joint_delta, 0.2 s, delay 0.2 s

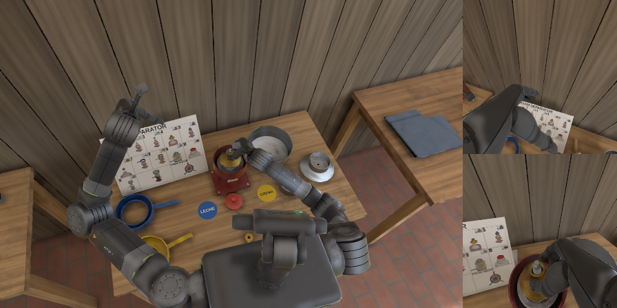R joints 36 21 -43 104 13 -72 86, 546 -45 978, 25 54 -80, 91 -42 0, 23, tips 14 19 124, 15 69 126, 7 46 63, -11 43 56, -22 42 51. L joints 80 40 -31 107 50 -108 90, 520 232 1336, 41 -49 -77, -76 -64 0, 96, tips 15 12 123, 21 -106 124, 4 -106 125, -13 -107 122, -28 -104 102. Torso joints 377. Base. Camera -122 126 2040, 52 -13 -84, -23 -97 1

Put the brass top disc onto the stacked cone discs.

R531493514527519445491505t500496500i500504500m500500501r500500501l500500500 B500500500
